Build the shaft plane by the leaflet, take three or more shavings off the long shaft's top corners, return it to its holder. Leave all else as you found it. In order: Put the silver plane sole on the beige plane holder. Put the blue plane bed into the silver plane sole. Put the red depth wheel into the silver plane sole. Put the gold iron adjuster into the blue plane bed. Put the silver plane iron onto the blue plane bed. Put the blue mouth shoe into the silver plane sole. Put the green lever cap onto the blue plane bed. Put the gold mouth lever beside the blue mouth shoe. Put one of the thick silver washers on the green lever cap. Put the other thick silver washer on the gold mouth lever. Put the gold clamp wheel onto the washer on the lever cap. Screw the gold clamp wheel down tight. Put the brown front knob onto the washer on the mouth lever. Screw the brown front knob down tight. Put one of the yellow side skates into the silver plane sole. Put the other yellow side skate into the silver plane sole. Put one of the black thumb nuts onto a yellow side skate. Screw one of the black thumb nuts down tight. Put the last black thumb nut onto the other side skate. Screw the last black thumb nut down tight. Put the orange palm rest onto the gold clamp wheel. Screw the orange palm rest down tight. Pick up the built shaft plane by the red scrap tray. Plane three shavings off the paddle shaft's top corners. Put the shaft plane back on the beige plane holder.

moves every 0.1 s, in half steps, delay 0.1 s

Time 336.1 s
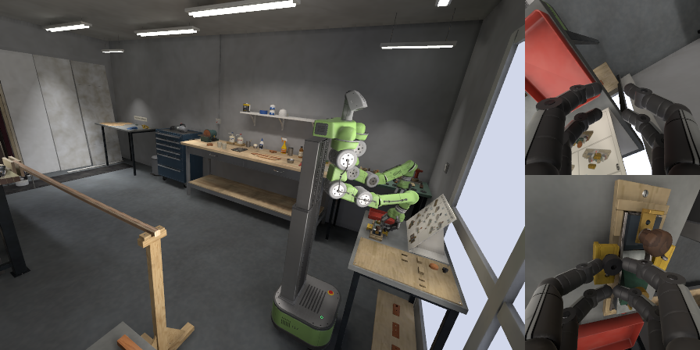C518 R714679572483595526416472546019t518483646i518518647m482507643r482492643e648620547 L772658644499600500589500546026t518521646i518479647m482479647r482521647e700621634

R505502488476598514500
R501502490479584512500
R499500494488550507500
hold
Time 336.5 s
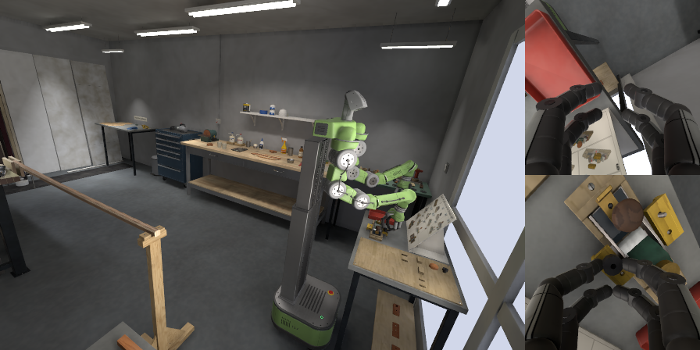C518 R716680570490598518472480594019t518483646i518517647m482507643r482492643e646624548 L772658644500600500589500546026t518521646i518479647m482479647r482521647e700621634

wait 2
Rt501514495i499480492m500490496r500510496
Rt501523489i499467482m500478487r500522487
Rt501528485i499461476m500473482r500528482
Rt500528485i499461476
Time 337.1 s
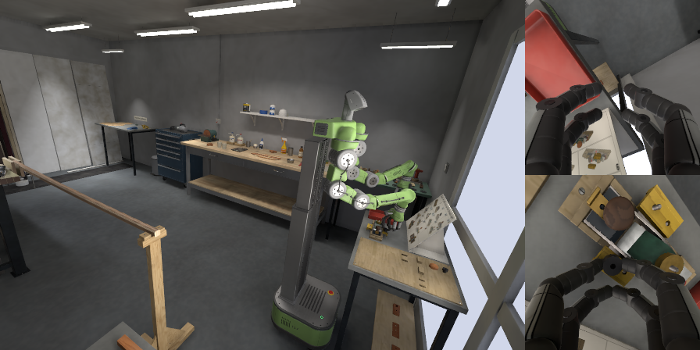C518 R716680570490598517479481596017t518484646i518516646m482505642r482494642e646625548 L773658644500600500589500546026t518521646i518479647m482479647r482521647e700621634

R497498499498508501500t500529485i499460475m500473483r500527482
R499498498495522503500t500528485
R501498497493532504500
R500498496491538505500
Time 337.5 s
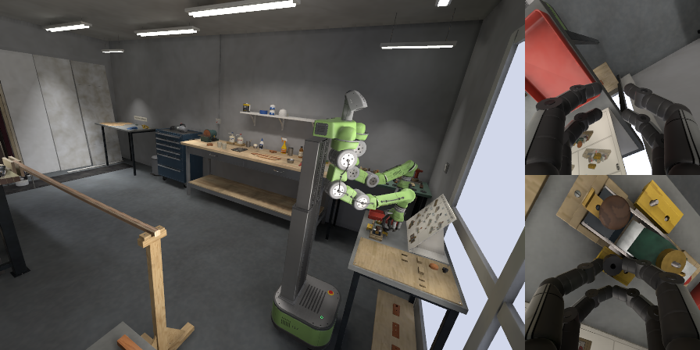C518 R716680569490598515490484598016t518484646i518516646m482504642r482495642e646625548 L772658644500600500589500546026t518521646i518479647m482479647r482521647e700621634

R500498496490542506500
R500498496490544506500
R500496496491542505500
R498496497491536505500
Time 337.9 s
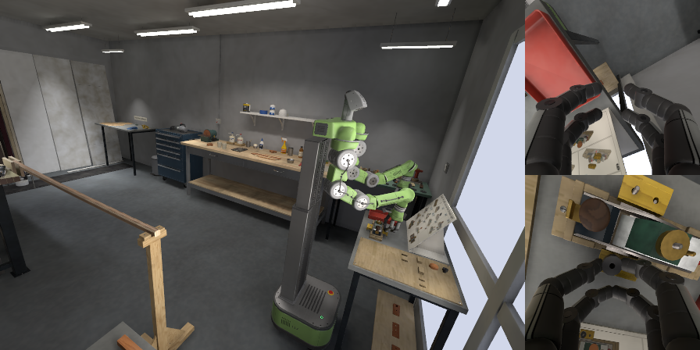C518 R716681568490599511521491597015t518484646i518515646m482504642r482495642e646626549 L772658644500600500589500546026t518521646i518479647m482479647r482521647e700621634

R498496497493526504500i499461477
hold
R497496499500504500500
hold
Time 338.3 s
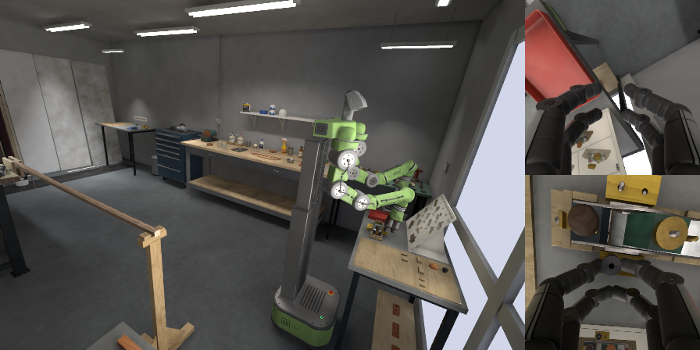C518 R716681567489599509535496593015t518484646i518515645m482504642r482495642e647626549 L773658644499600500589500546026t518521646i518479647m482479647r482521647e700621634

Re505486501
hold
hold
hold
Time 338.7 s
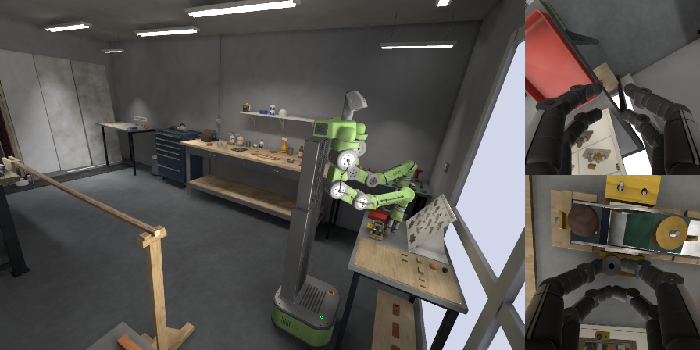C518 R716680567489599509536495593015t518484646i518515645m482504642r482495642e647625549 L772658644500600500589500546026t518521646i518479647m482479647r482521647e700621634

R497496499497512502500
R498496497493526504500
R497496495491534505500
R495496496491538505500t501530484i499462478
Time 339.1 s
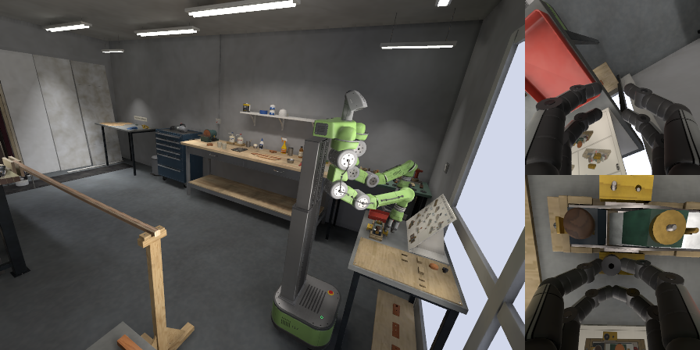C518 R716680567488599507547499588015t518483646i518515645m482504642r482495642e647625549 L772658644500600500589500546026t518521646i518479647m482479647r482521647e700621634

R495496496491536505500
R495498496493530504500
R496498498495518503500
hold
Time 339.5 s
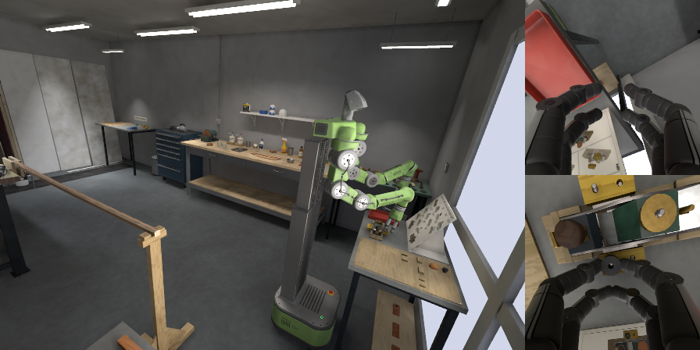C518 R715680566487599505566505575015t518483646i518515645m482504642r482495642e647626549 L772658644500600500589500546026t518521646i518479647m482479647r482521647e700621634

Ri499463478
Ri499463478
R497498499500504500500i499463478
R496498498497514502500i499463479
R496498498494524506500i499463479
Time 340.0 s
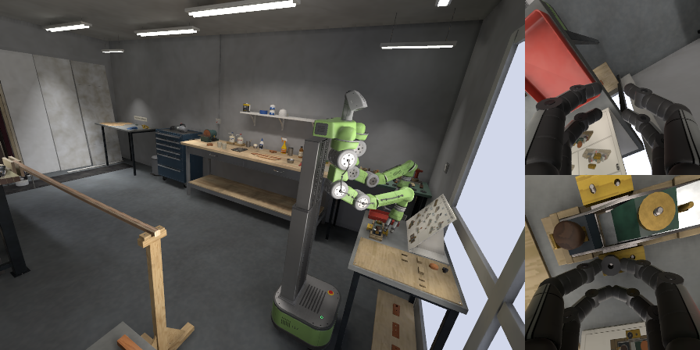C518 R715680566487599504568506573015t518483646i518515645m482504642r482495642e648626550 L772658644500600500589500546026t518521646i518479647m482479647r482521647e700621634

R496498498492530507500i499463479
R496496498493528504500i499463479
R496496498497518502500t501531483i498464479
R497498499498508501500i498464479
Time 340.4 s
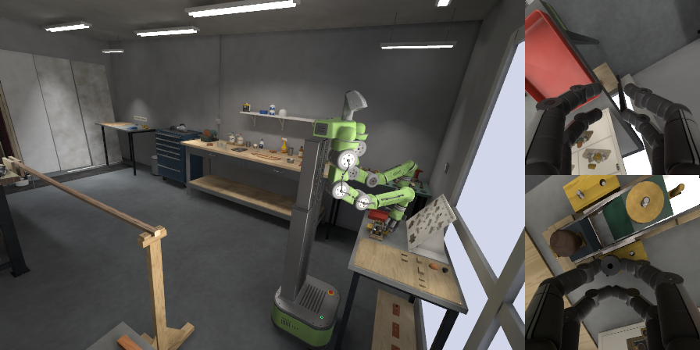C518 R715680565484599502580511559015t518483647i518514645m482504642r482495642e649626550 L772658644500600500589500546026t518521646i518479647m482479647r482521647e700621634

Ri498464479
Ri498464480
R497498499498504501500i498464480
R496496498497514502500i498464480
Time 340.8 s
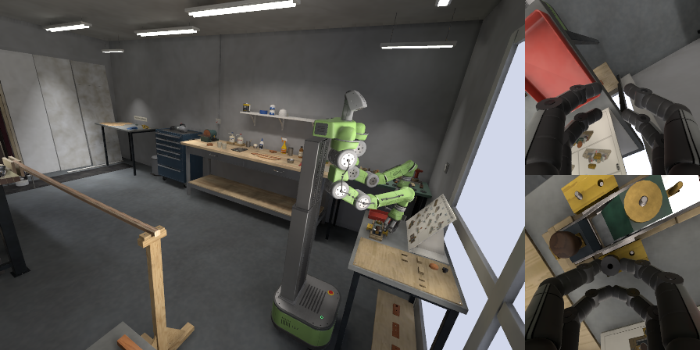C518 R715680565484599502581512558015t517483647i518514645m482504642r482495642e649626550 L772658644500600500589500546026t518521646i518479647m482479647r482521647e700621634

R496496498493524504500i498464480
R496496498493530504500i498464480
R495496499493528504500i498464480
R496496498496518505500i498464480
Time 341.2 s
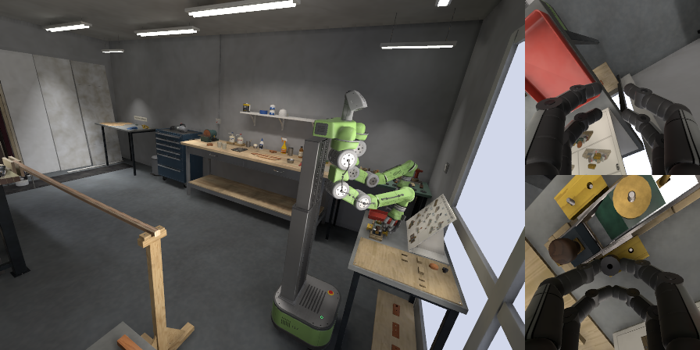C518 R714680565483598501589515543016t517483647i518514645m482504642r482495642e649626550 L772658644500600500589500546026t518521646i518479647m482479647r482521647e700621634

R497498499i497464480
R497498499498504501500i497464480
Ri497464480
Ri497464480
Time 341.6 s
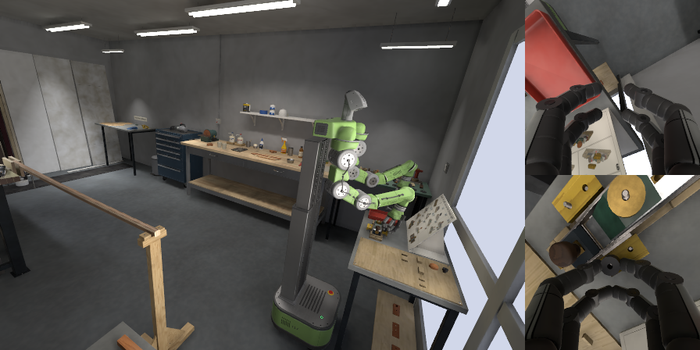C518 R714680565482598500591517538016t517483647i518514645m482504642r482495642e649626550 L772658644500600500589500546026t518521646i518479647m482479647r482521647e700621634

Rt502525488i497472487m500479488r500521488
Rt501509497i499490497m500492497r500508497
Rt500499500i500500501m500501500r500499500
Rt500499500i500501500
R497498499t500499499i500502499m500501499r500499499
Rt500499499i500502499m500502499r500499499
Rt501496499i500505500m500507501r500493501
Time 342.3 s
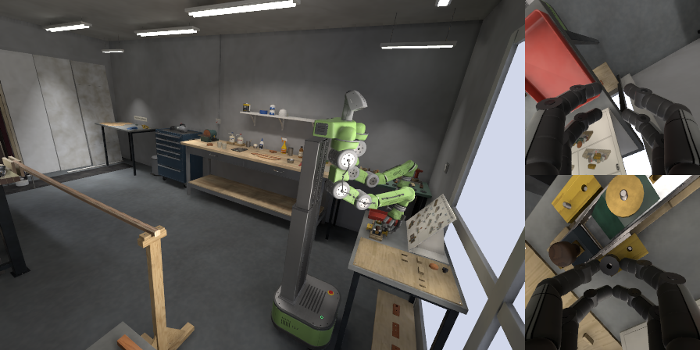C518 R714680565481598500591517538022t517479647i518517646m482507642r482492643e650626550 L773658644500600500589500546026t518521646i518479647m482479647r482521647e700621634

Ri500506501m500511503r500490503
Rt501498500i500504501m500512504r500489504
Rt501501500m500509503r500491503
R497500499502496499500m500506501
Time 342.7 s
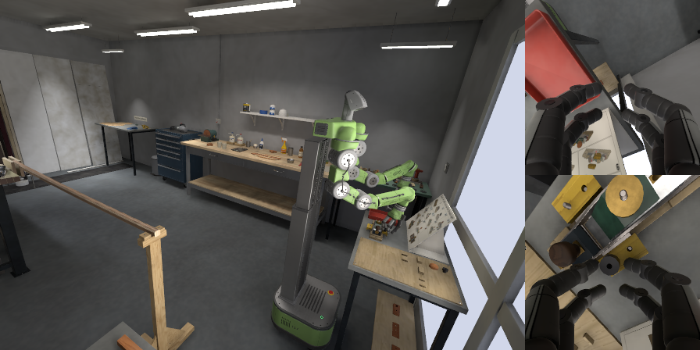C518 R714680565481598500591518537030t518476647i518522646m482517645r482482646e650626550 L772658644500600500589500546026t518521646i518479647m482479647r482521647e700621634

R500500500509470495500m500503501
R502500499516442491500i500501500r500498500
R504500502519424489500m500501500
R504500507521412488500m500501500
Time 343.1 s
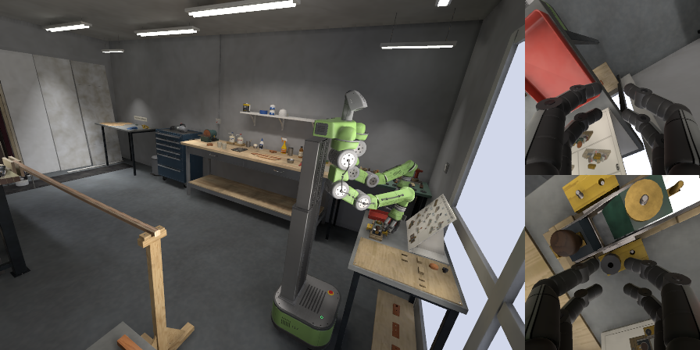C518 R715680565485599503576510564029t518477647i518522646m482522647r482478646e649626550 L773658644499600500589500546026t518521646i518479647m482479647r482521647e700621634

R503498510523408487500
R501498511524408486500
R501498511524408486500
R500496512523408487500
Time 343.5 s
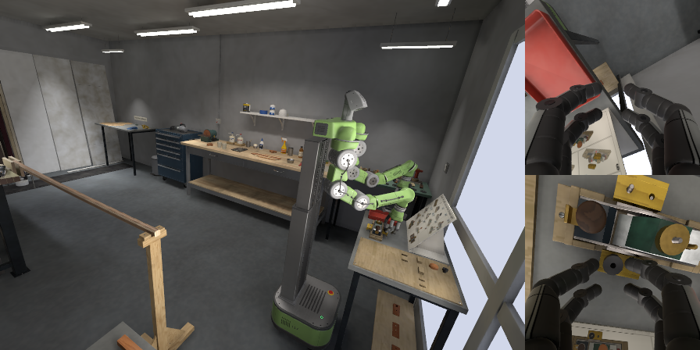C518 R716680568490599512517490598030t518477647i518523646m482522646r482478646e646626549 L772658644499600500589500546026t518521646i518479647m482479647r482521647e700621634

R495496512521416488500
R495496507517430490500
R496498505510460494500
hold
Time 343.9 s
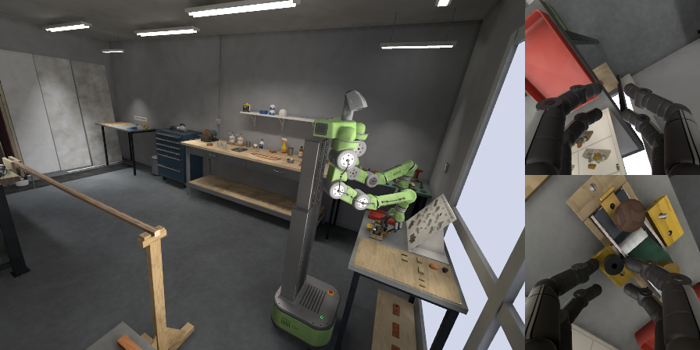C518 R716680570488597519461478589030t518477647i518523646m482522646r482478646e646625548 L772658644500600500589500546026t518521646i518479647m482479647r482521647e700621634

Re497484499
Re497484499
hold
R496500498500500500500
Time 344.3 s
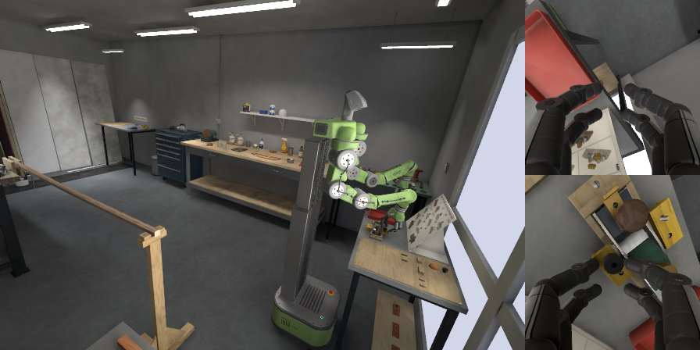C518 R716680570488597520459477588030t518477647i518523646m482522646r482478646e646623548 L772658644500600500589500546026t518521646i518479647m482479647r482521647e700621634

R497498499
Rt500503500i500498500m500498500r500502500
Rt500505500i500496500m500495500r500504500
Rt500505500r500504500
Rt500505500i500496500m500495500r500504500
Rt500505500i500501500m500495500r500504500
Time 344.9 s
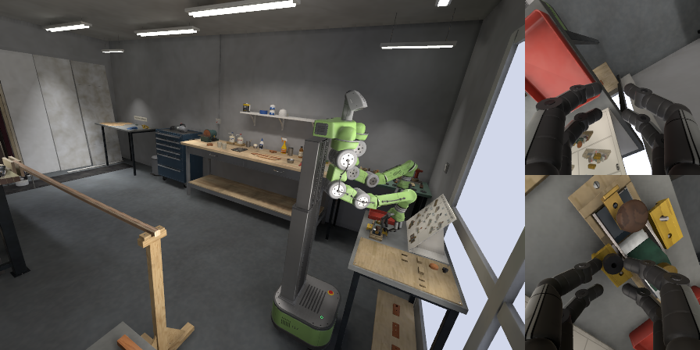C518 R716680570488597520459477588023t518481647i518521646m482519646r482481646e646623548 L773658644500600500589500546026t518521646i518479647m482479647r482521647e700621634

Rt500501500i500501500m500495500r500504500
Rt500500499m500495500r500504500
Rm500495500r500504500
Rm500495500r500504500
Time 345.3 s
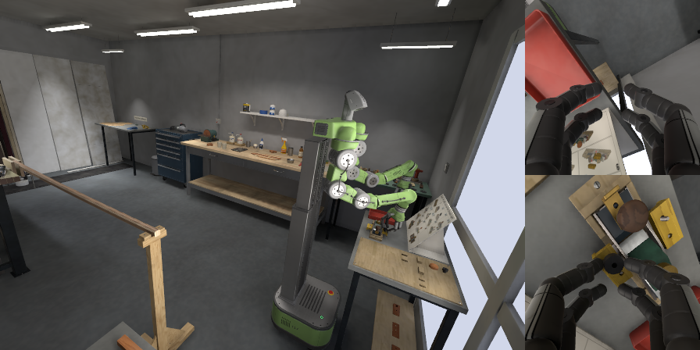C518 R716680570488597520459477588023t518483647i518522647m482513646r482485646e646623548 L773658644500600500589500546026t518521646i518479647m482479647r482521647e700621634

Rm500495500r500505500
Rm500495500r500505500
Rt500499500m500495500r500505500
Rm500496500r500505500
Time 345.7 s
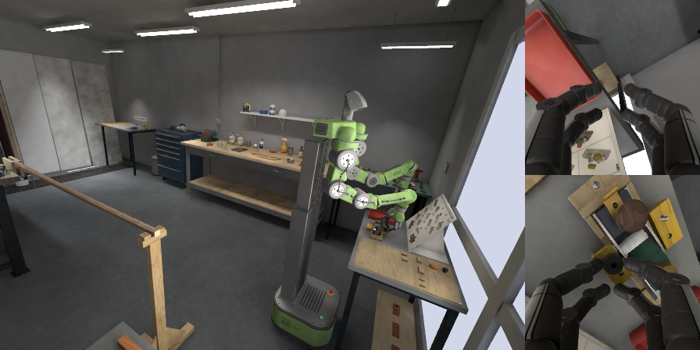C518 R716680570488597520459477588023t518482646i518521647m482508647r482490646e646623548 L772658644500600500589500546026t518521646i518479647m482479647r482521647e700621634

Rr500505500
Rt500511497i500484495m500485493r500514493
Rt500522491i500469486m500471481r500528482
Rt500501500i500497499m500495498r500504498
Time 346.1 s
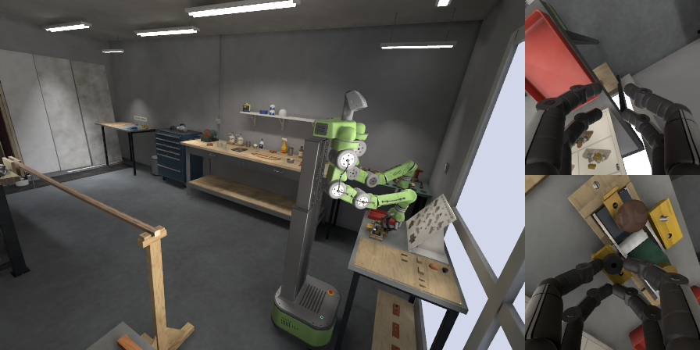C518 R716680570488597520459477588019t518484646i518519646m482505647r482494646e646623548 L772658644500600500589500546026t518521646i518479647m482479647r482521647e700621634

Rt500510496i500483493m500481490r500519491
Rt500521490i500469484m500468479r500532480
Rt500527485i500461477m500461470r500539471
Rm500462471r500538472
R497498499m500461471r500539472
R497498499500502500500t501525487
R498498497498514501500i500461477
R498498497495526503500
R499500494491536505500
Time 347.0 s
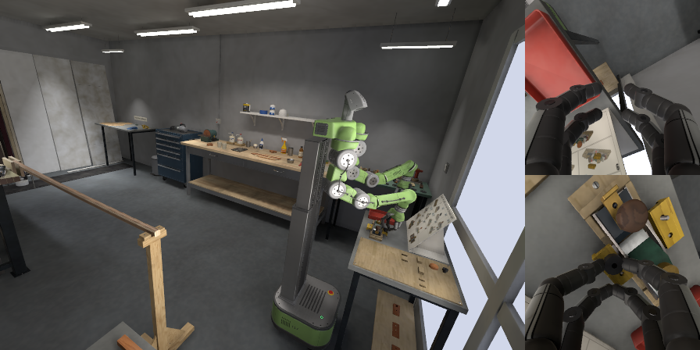C518 R716680570489598519462478590017t518485645i518518646m482504646r482495646e646623548 L773658644500600500589500546026t518521646i518479647m482479647r482521647e700621634

R499500494490542506500
R496500493491544508500
R494498494491544508500
R493498495491540508500i500463479r500538472
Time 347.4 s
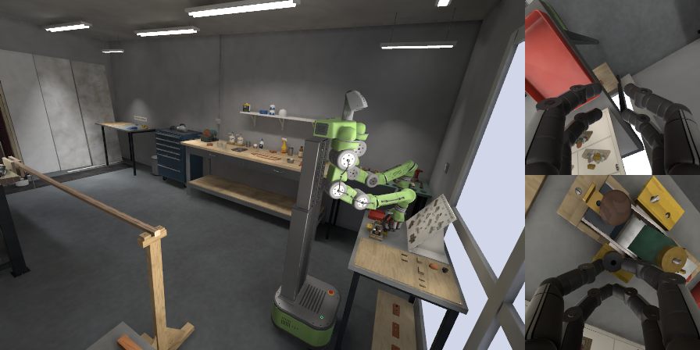C518 R717680569490598515490484598015t518485645i518516645m482504646r482495646e646624548 L773658644499600500589501546026t518521646i518479647m482479647r482521647e700621634

R491498496491534505500
R489498497495520503500
hold
R491498501501502502500
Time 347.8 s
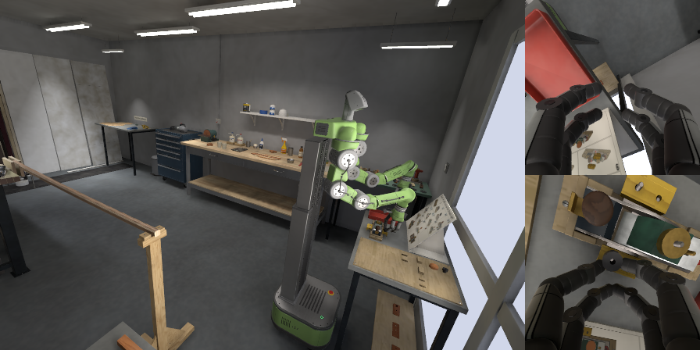C518 R717680568490599511514490599015t517485645i518516646m482504646r482495646e646625548 L773658644499600500589501546026t518521646i518479647m482479647r482521647e700621634

hold
Rt501520490i499471485m500469480r500531480
Rt501507497i500489496m500488495r500511495
Rt500499500i500500501m500501500r500499500
Rt500499500i500501500r500499500
